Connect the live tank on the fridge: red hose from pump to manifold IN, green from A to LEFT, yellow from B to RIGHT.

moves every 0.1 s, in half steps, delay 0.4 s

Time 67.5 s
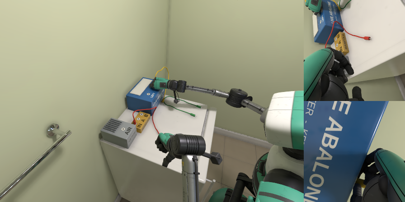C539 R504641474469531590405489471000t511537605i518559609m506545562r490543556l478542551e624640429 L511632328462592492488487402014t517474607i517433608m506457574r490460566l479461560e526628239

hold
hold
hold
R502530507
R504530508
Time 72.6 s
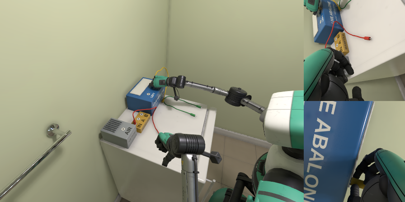C539 R503641475471542586404490472003t515534606i518558608m506545562r490543555l478542550e622637428 L511632329462592492488487402014t517474607i517433608m506457574r490460566l479461560e526628239

Rt501501499i500498499m500500502r500500502
R500498500m500500502r500500502l500500502
Rt501500499m500500502l501500502
R498496499m500500502r500499502
R498494499m500500502l501499501
Rm500500502r500499502l500499501
hold
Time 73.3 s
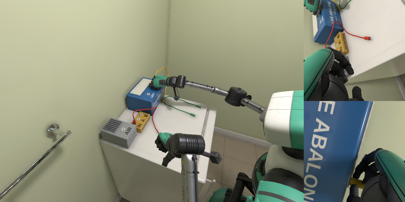C539 R503640475471542586404490472003t516533607i519558608m506544567r490542560l478540554e622637428 L511632329462592492488487402014t517474607i517433608m506457574r490460566l479461560e526628239

Rm500500501l500500501
Ri500499499m500500501
hold
R501496498m500500501
R501492498r500500501
R498490499
R498492499
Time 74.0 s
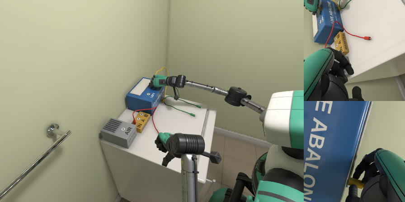C539 R503640475471542586404490472004t517532607i519558608m506544571r490540563l479539557e621636428 L511632329462592492488487402014t517474607i517433608m506457574r490460566l479461560e526628239

R500494500
hold
hold
hold
Rt499508496i501494497
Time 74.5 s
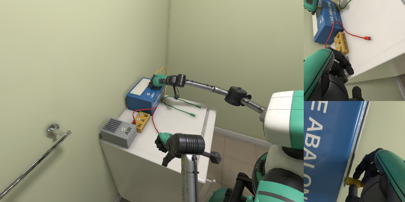C539 R503638475471542586404490472004t517532606i518558608m507544571r490540564l479539557e621636428 L511632329462592492488487402014t517474607i517433608m506457574r490460566l479461560e526628239

Rt500516491i503486492m500500498r500500498l500500499
Rt502525484i505478485m500500497r500500497l501501498
Rt503526482i506476482m500500497
Rt503527481m500500497r500500497l501501498
Rt502527481i506476481m500500497l500500498
Rm500500497r500501497l500500498
Rm500500497l500500498
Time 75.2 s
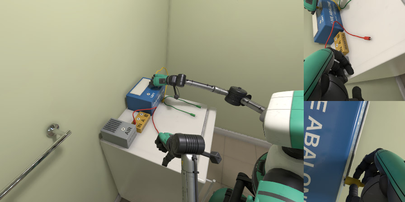C539 R503638475471542586404490473003t517533606i518558608m507544570r490540563l478539557e621636428 L511632329462592492488487402014t517474607i517433608m506457574r490460566l479461560e526628239

hold
Ri506475480m500501498r499501498l500501498
hold
R496506499
R497512500
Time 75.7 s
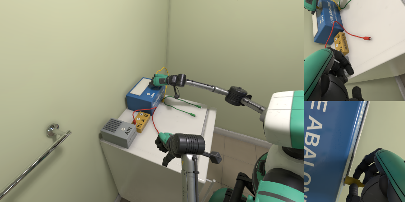C539 R503638475471542586404490473002t517534607i518558609m507544565r490541558l479540553e621636428 L511632329462592492488487402014t517474607i517433608m506457574r490460566l479461560e526628239

R497518500
R497522500t502525481r500501499
R496526502
R496526502e500502500
R496524502
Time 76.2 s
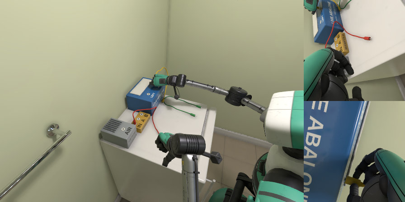C539 R504638475471542586404490472002t516535606i518558609m507545563r490542556l478541551e621636428 L511632329462592492488487402014t517474607i517433608m506457574r490460566l479461560e526628239

hold
hold
Rt506523483i506474478
hold
hold
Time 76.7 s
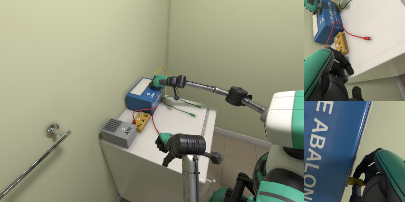C539 R503640475470541586405489472001t512536605i518559609m507545563r490543556l478541551e622636428 L511632328462592492488487402014t517474607i517433608m506457574r490460566l479461560e526628239

hold
hold
R497508500
R497498500
R497492500
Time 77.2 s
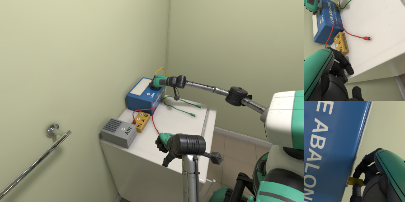C539 R503640475470542586405489472001t511536605i518559609m507545563r490543556l478541551e622636428 L511632328462592492488487402014t517474607i517433608m506457574r490460566l479461560e526628239

R497490500
hold
hold
hold
hold
R501498498500500500500
